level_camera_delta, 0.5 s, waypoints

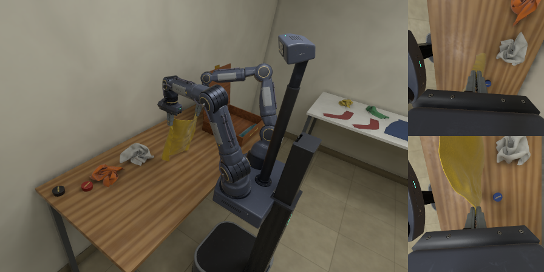R 34 709 1311, -16 97 -19, -79 -1 61, 2. L -108 679 1126, 0 100 0, -85 0 53, 2. Base. Camera 1006, 6 55 83, 99 -11 0

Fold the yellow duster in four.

R500485515522496481498 L489514490500507500498 B500499500
